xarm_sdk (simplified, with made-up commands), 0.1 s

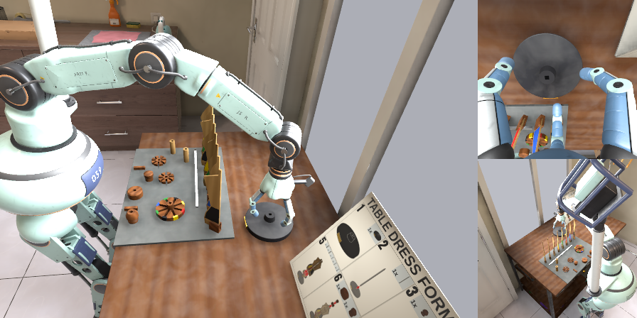R 646 -143 74, 1 0 -100, -40 -92 0, 101, tips 0 -79 147, 41 24 147, -42 24 147. Base. Camera 498 -735 717, 5 79 -61, 100 -1 7
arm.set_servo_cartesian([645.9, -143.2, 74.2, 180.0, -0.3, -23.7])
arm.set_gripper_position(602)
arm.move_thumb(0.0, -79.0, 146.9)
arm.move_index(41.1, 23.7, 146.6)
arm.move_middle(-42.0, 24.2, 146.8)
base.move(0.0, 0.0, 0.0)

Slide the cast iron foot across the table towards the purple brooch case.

arm.set_servo_cartesian([648.5, -130.5, 73.7, 180.0, -0.3, -22.7])
arm.set_gripper_position(497)
arm.move_thumb(0.0, -66.5, 147.4)
arm.move_index(35.5, 20.4, 146.1)
arm.move_middle(-36.0, 20.4, 146.3)
base.move(0.0, -0.1, 0.0)
